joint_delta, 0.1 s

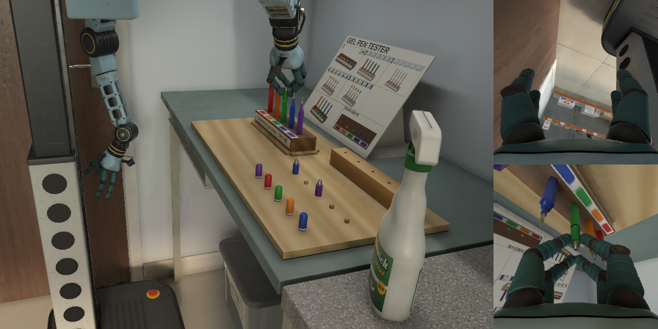R joints 81 51 -102 107 75 -48 -79, 499 -120 1065, 27 35 -90, -76 64 2, 9, tips 19 -12 130, 19 13 131, -19 5 130, -19 -7 130. L joints -13 22 -51 45 -147 49 -46, -20 283 643, -51 8 -86, 27 -93 -25, 112, tips 19 66 131, 19 -66 131, -19 -66 131, -19 66 131. Torso joints 898. Base. Camera 15 -1149 1323, 32 86 -40, 94 -32 5

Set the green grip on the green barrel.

R493477505535355428809491t500507497i500488495m500489494r500511495 Lr500500500 B500500500
